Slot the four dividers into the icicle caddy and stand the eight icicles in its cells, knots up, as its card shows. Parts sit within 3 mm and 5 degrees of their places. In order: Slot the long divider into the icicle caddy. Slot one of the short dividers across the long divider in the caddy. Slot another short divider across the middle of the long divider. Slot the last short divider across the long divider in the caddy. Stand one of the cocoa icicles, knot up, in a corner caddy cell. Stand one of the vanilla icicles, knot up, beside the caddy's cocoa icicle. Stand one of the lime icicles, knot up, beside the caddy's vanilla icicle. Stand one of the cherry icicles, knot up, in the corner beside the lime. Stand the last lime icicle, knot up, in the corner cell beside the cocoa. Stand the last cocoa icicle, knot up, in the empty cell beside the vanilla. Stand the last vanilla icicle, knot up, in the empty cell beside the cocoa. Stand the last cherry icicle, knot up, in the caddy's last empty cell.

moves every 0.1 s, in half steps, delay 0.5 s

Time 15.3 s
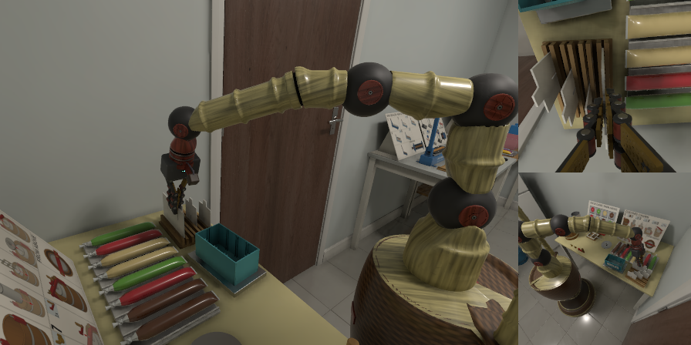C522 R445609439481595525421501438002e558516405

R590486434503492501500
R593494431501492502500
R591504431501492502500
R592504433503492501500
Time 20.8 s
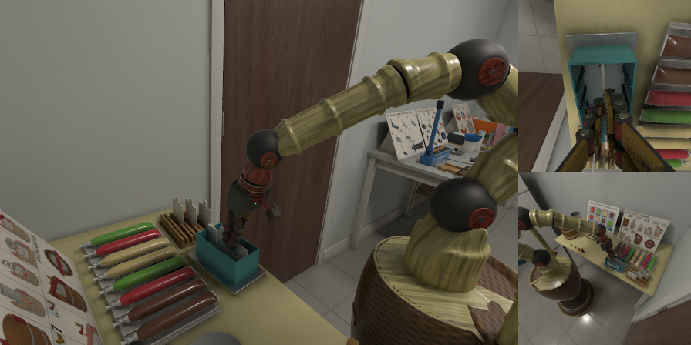C522 R490614405478595521431500427007e600503394

R503472501
R501446502500500500506
R494420512497500499500
R487420528496502495500
R470444557492504493500
R457478581490508489500
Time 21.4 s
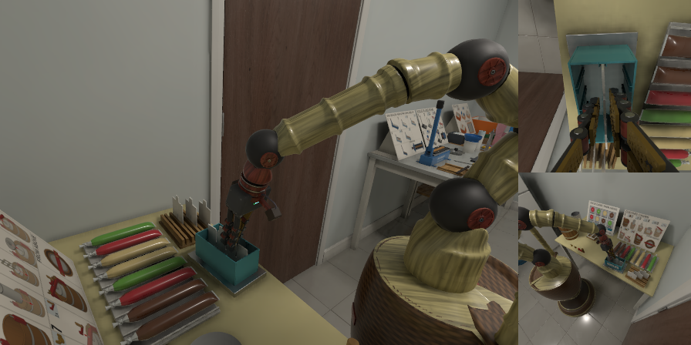C522 R490614405478595521431500427014e600503394

R450504593490508489500
R448506594490508489500
R450506593488508490500
R450504595489508492500
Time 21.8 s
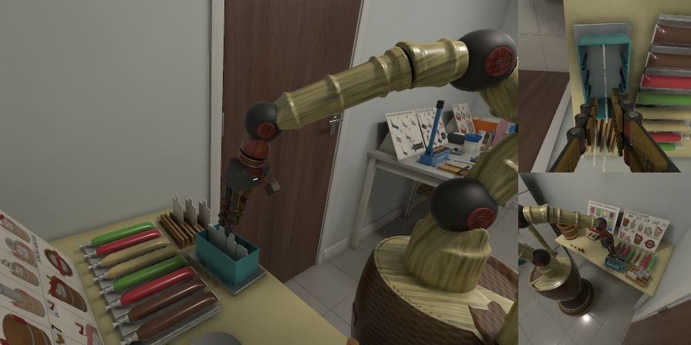C522 R488599408479596519431499428020e602499394

R450506595491508491500
R451506592491508491500
R452506585491506491500
R456506579492506493500
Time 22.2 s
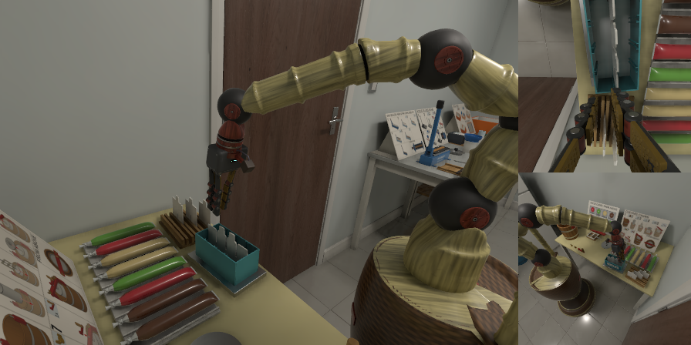C522 R477600426488599512427500432020e587499399

R466504563493506495500
R479502544496504497500
R491498522
hold
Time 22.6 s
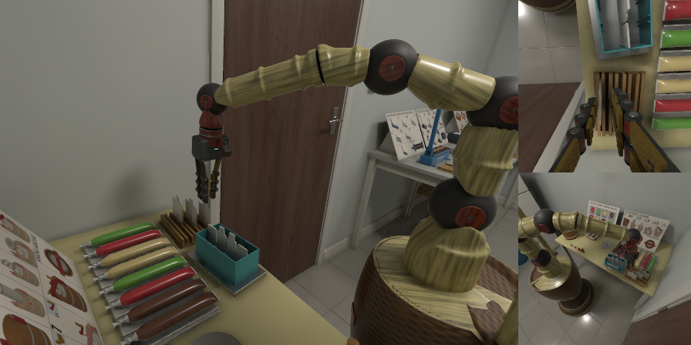C522 R467601445496600504423500436020e569504410

R502496499500500500500
hold
hold
hold
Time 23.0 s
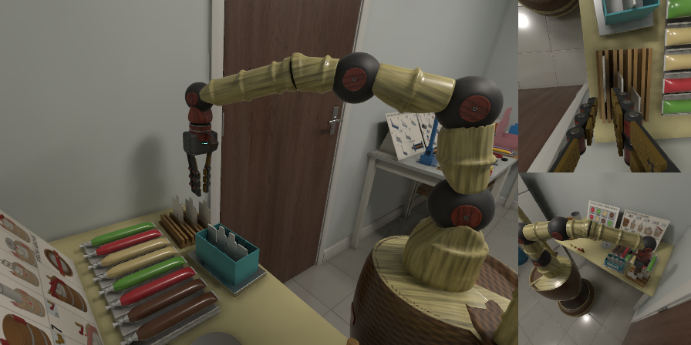C522 R460603456501600500422500438020e556511419

hold
hold
R504494498
hold
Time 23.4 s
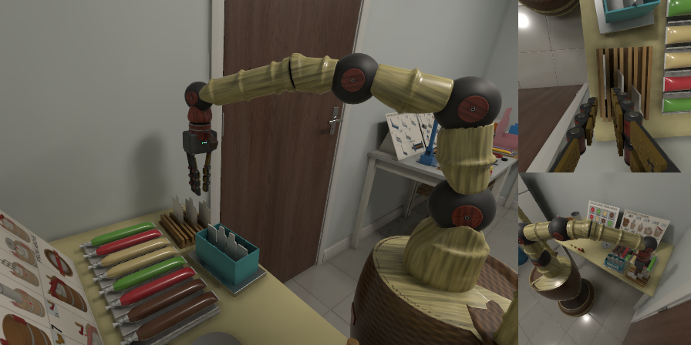C522 R460603457501600500422500438020e555512419

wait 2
R501514497
R503532496
R503546496
R502544499
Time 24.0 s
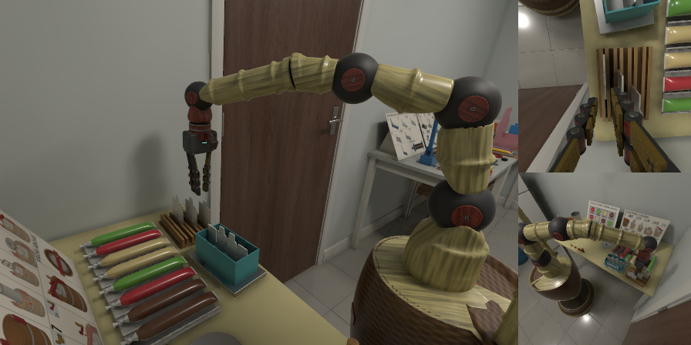C522 R460603457501600500422500438020e556511419

R502538499
R504528498
R502514499
hold
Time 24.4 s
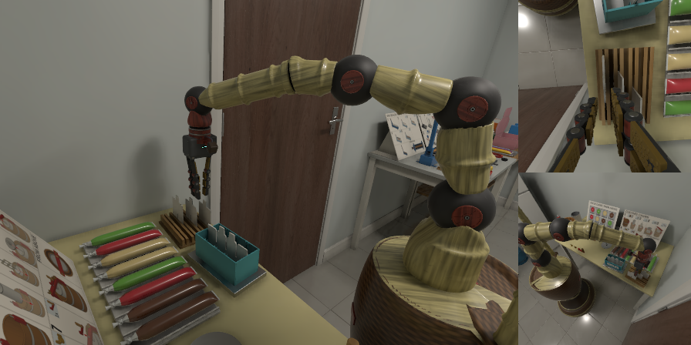C522 R460607456501600500422500438020e555512419

hold
R503496501501500502480
hold
hold
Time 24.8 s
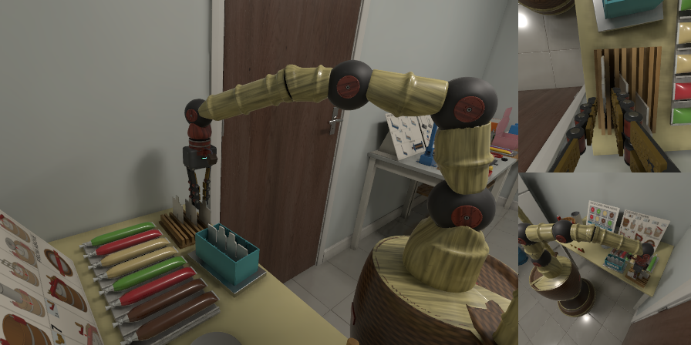C522 R460615456501600500422500438020e554515420

hold
R502496499
hold
hold
hold
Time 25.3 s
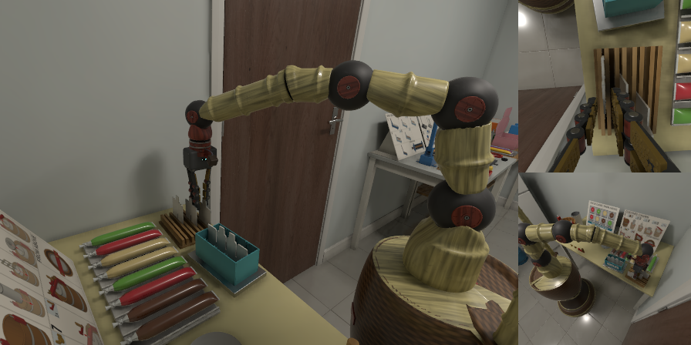C522 R460615456500600500422500438020e554515420

R502468499
R502438499
R502404499
R504394498
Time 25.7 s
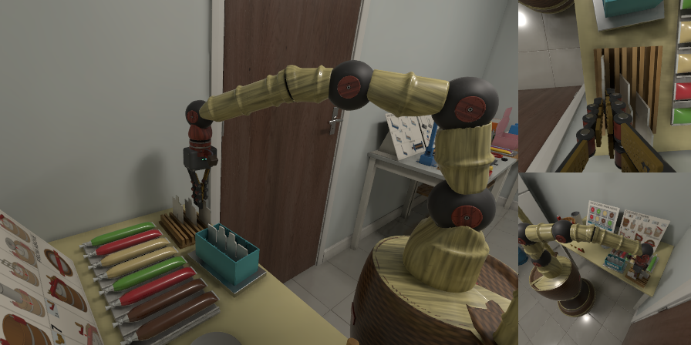C522 R460615456500600500421500438002e554515420

R505382496499504498500
R509388491499508498500
R519420475500520500500
R532456460502532499500
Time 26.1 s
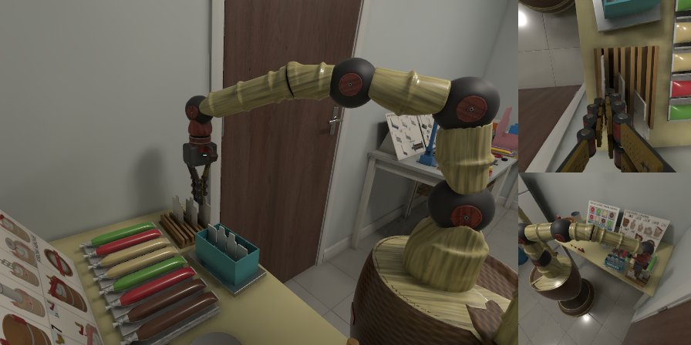C522 R460610456500600500422500438001e555513419

R538482450504538498500
R537490449504540498500
R536496451502540499500
R536498451503540501500
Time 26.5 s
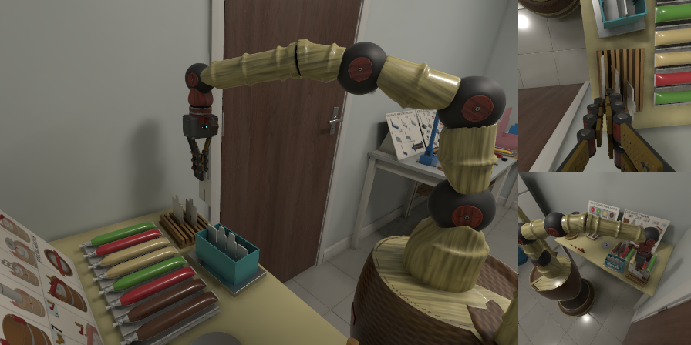C522 R461588455500600500420500440001e558505418

R536496451503540501500
R538496450502540499500
R536496451502540499500
R536498451504540498500
